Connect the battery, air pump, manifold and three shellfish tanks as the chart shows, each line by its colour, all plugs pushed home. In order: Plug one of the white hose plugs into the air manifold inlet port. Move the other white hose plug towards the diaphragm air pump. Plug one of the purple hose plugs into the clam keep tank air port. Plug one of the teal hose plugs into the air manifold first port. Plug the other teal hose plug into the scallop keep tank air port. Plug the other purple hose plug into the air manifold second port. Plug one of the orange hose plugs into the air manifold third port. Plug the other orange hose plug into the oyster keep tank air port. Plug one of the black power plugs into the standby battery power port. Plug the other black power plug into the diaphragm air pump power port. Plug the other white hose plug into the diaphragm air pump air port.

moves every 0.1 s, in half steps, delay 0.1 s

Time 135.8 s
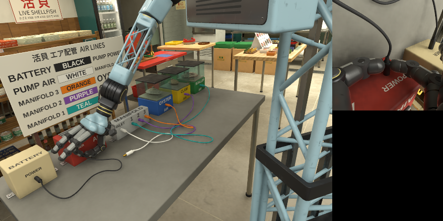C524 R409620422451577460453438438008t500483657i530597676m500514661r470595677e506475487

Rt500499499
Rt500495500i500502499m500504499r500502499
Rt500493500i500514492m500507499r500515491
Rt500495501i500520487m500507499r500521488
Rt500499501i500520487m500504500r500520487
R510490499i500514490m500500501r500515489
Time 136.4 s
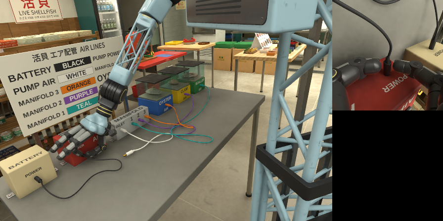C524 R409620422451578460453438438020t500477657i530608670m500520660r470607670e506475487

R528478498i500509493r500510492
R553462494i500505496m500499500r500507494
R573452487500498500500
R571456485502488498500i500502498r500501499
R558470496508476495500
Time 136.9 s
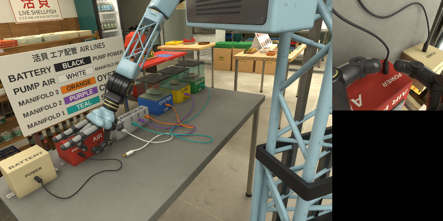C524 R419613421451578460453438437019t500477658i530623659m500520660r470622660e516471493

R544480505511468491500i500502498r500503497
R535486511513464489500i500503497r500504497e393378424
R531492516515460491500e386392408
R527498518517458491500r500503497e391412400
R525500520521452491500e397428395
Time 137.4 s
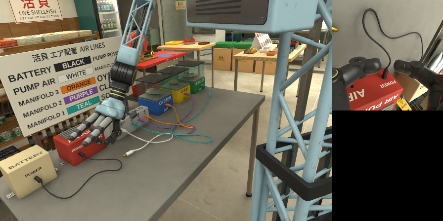C524 R432608422468584457470447421019t500477658i530622659m500520660r470623658e501446483

R529502520525446494500e405436391
R531504520526444496500e412450390
R531506520526444498500e416460386
R531510522526444500500e427470393
R533512522526444502500e444480412
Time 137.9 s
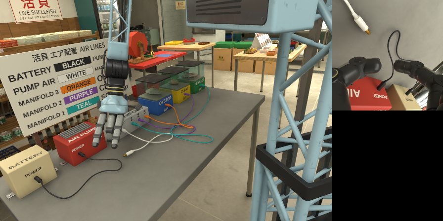C524 R440609428489593465510466407019t500477658i530622659m500520660r470625657e480432458

R536514525526446506500e462488437
R536516525522450508500e477494460
R531516520518460505500e489502483
R523514516514472505500e496502496
R514508507508486503500e498504500
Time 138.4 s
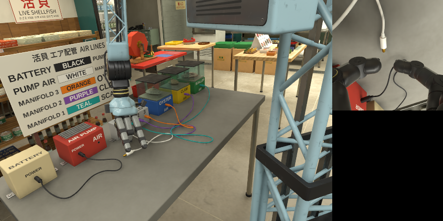C524 R449612435497598481553485417019t500477658i530622659m500520660r470625657e472430447

Re498502498
hold
R498500502500500500500
R500500502
R502512502
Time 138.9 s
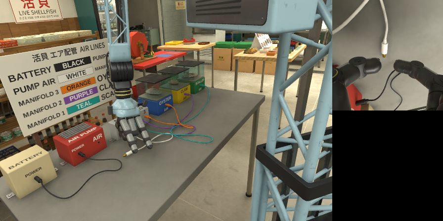C524 R451613436497599484559489420019t500477658i530622659m500520660r470625657e472430447

R504526502
R504538502
R506546504500502500500
R504548504
R504548502
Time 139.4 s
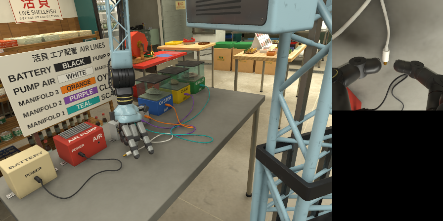C524 R452621436497599484558489420019t500477658i530622659m500520660r470625657e472438449

R502538500
R500526500
R500514498
Rt500502501i500503498m500497500
Rt500502502m500495500
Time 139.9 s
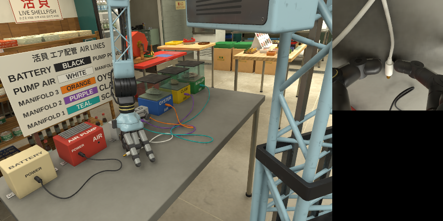C524 R452629437496599485558489419018t500479655i530622659m500520660r470625657e471446451

hold
Rt500501503m500495500
Rt500501503m500495500
Rt500499502m500496498r500499501
Rt500507497i500495505m500484490r500494505
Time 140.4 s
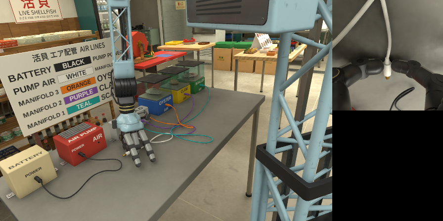C524 R452629437496599485558490419010t500482656i530624657m500515660r470625657e471446451

Rt500514492i500493506m500474481r500493506
Rt500517491i500493506m500471479r500492506
Rt500517492i500490508m500471480r500492506
Ri500493505r500492506
Rt500517491m500471480r500492505
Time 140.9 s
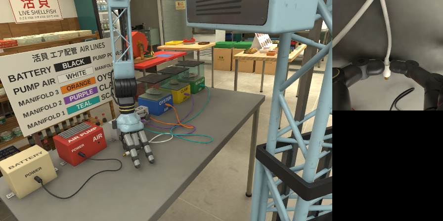C524 R452629437496599485558489419006t500483654i530614666m500512658r470616664e471446451

Ri500497502r500492505
R500494498498502500500r500492505
R496472498498504500500r500492505
R486452497494514498500t500517490r500492505
R480448493487534491500r500492504
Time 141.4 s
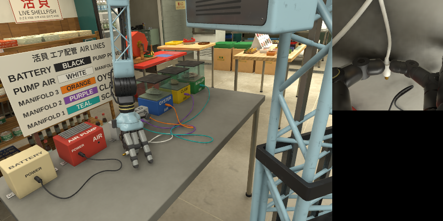C524 R451626437497599483556488418005t500483655i530606672m500512659r470603673e471441450

R477458490479550486500
R475472490473556488500
R476480492472556492500r500497501e518502529
R480486495472558494500e532512554
R480488493470558498500
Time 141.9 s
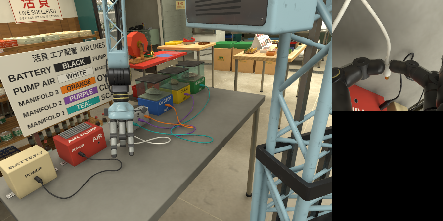C524 R446617434494594467517469407005t500484655i530606672m500512659r470596676e471438449

R480488493470558502500
R480490495472556504500e568524589
R482492493473554508500e566528581
R480498493475550510500e574544585
R466508502477548512500
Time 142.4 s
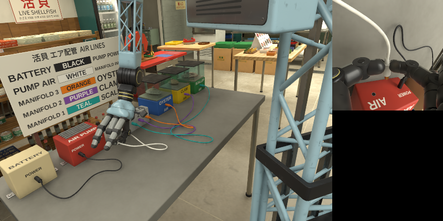C524 R440614431472584453470446421005t500484655i530606672m500512659r470594676e485443468

R455518515481542513500
R454524525487526509500
R462524523
R477516514500502502500
R494506506
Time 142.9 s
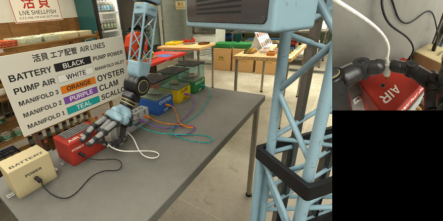C524 R429619435453575453454434441005t500484655i530606672m500512659r470594676e495457479

hold
hold
hold
R498500502496504506500
R495500508487506511500
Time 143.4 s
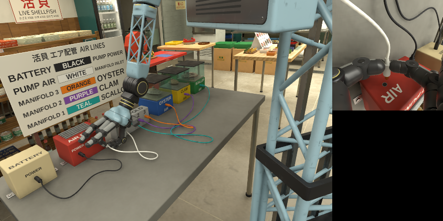C524 R428620435453575453454434441005t500484655i530606672m500512659r470594676e496457480

R495502512483508515500
R493504510483508515500
R491502507485506513500
R494500506
R494500506
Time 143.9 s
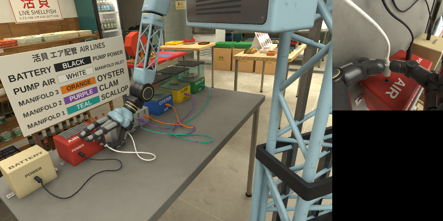C524 R426620437442563447459422453005t500484655i530606672m500512659r470594676e503466485

R494502506
R494500506
R494500504
R494500506500502500500
R491500507
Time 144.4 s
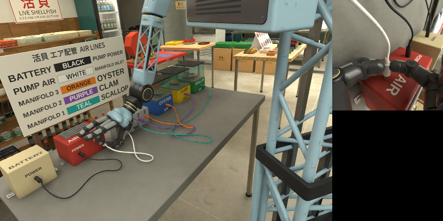C524 R425620438442561447459421454005t500484655i530606672m500512659r470594676e502467485

hold
R494500506
hold
Rt500518489m500471480
hold
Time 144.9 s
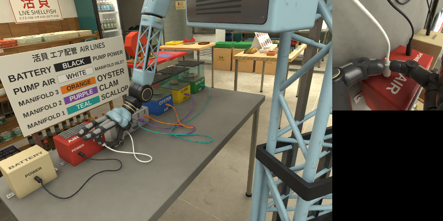C524 R424620439441561447459421454005t500484655i530606672m500512659r470594676e502467485

R498498504502502502500
R495498508504506504500
R495498510
R491498511502504502500
R487498513
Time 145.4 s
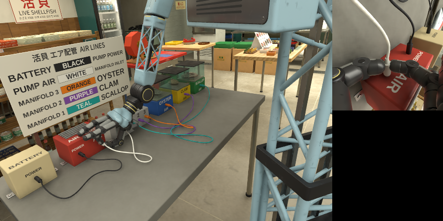C524 R424620439439561450459421454005t500484655i530606672m500512659r470594676e504468486

R483498515
R483496517
Rt500517490m500470478
hold
hold
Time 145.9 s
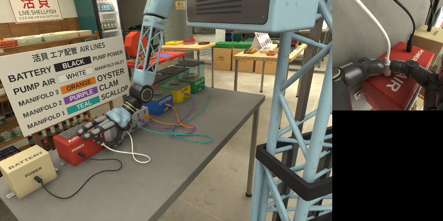C524 R422620440438561450459421454005t500484655i530606672m500512659r470594676e504468486

R494500506t500510495i500501499m500482489e504498502
R498500500t500501499i500501500m500498499e508500505
Rt500499500i500501500m500499500
R498502500m500500499
Rt500499500m500500499
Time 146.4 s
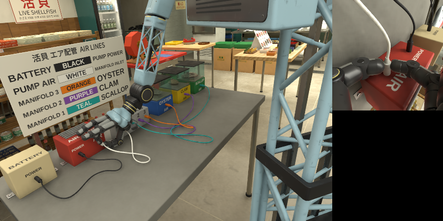C524 R423620440438561451459421454008t500482656i530606672m500514660r470594676e505469487

Rt500499500
Rt500495500m500503500
Rt500494501i500508494m500506500r500514493
Rt500494502i500515489m500506500r500520489
Rt500498502i500512491m500504500r500522486
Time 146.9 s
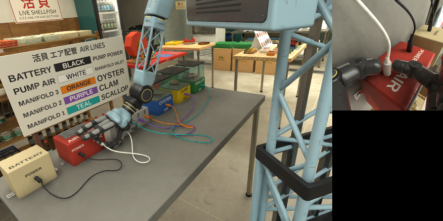C524 R422620440438561451459421454017t500478656i530607671m500519660r470601673e505469487

R512492501t500500502m500501501r500516489
R532482502i500505496r500512491
R556468498i500506495m500499500r500507494
R577458489m500500499
R573456483506502496500t500496500m500504500r500502498
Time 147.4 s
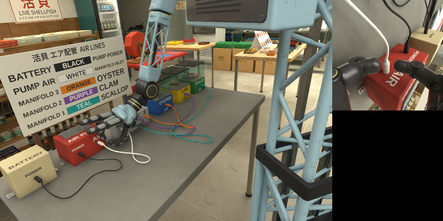C524 R431616439438561451459421454020t500477658i530616665m500521660r470623659e509465490

R555462488515502491500t500492500i500505496m500507500
R541468491519502487500t500488500m500510500
R539470489519504487500t500488501i500505496m500511501
R537470489519504487500t500489506i500505495m500512506e453420463
R533472492523504486500t500490509i500505496m500511509e420410436
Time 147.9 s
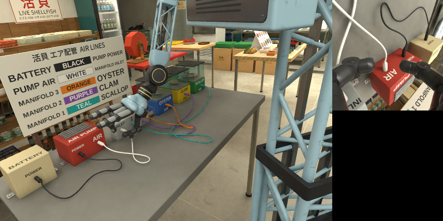C524 R445606437442572462452432445043t500466659i530621661m500532661r470625657e517450493

R526474494525504486500i500504496m500507507e411412422
R526472496527504486500e418418418
R528470498527504486500t500499501i500505496e424424414
R532468496531506484500i500503497e421424400
R534468494535506482500i500503497e418428386
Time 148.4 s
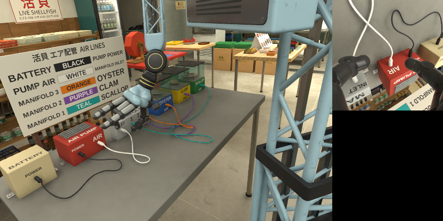C524 R454598436451586485441455433060t500457668i530624658m500541669r470625657e494424470

R536466495535504482500t500500499e420432378
R536466497535502482500e425440372
R536466497537502483500e431450369
R534468494537504483500e437458369
R530470496533504484500e443468368
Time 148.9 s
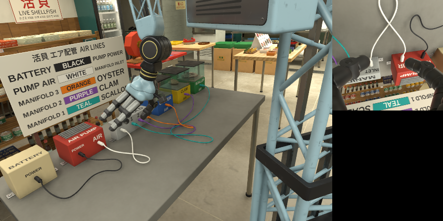C524 R463589436463592512436484425060t500457667i530625657m500541669r470625657e480412446

R524476496527502486500e450478378
R512486499e470490420
Re485498461
hold
R498500500502500500500
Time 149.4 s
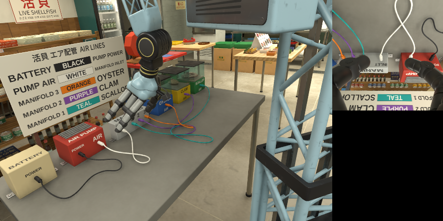C524 R467585436470592526434499425060t500457667i530625657m500541669r470625657e471407425

hold
hold
hold
hold
hold
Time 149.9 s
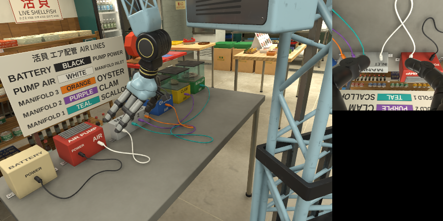C524 R467585436469592526434500424060t500457667i530625657m500541669r470625657e470407423

hold
hold
hold
hold
hold
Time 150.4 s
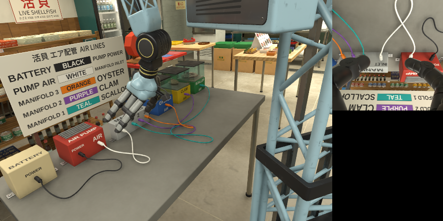C524 R467585436469592526434500424060t500457667i530625657m500541669r470625657e470407423

hold
hold
hold
hold
hold
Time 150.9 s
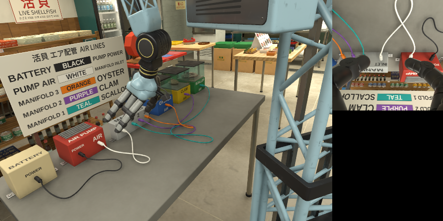C524 R467585436469592526434500424060t500457667i530625657m500541669r470625657e470407423

done
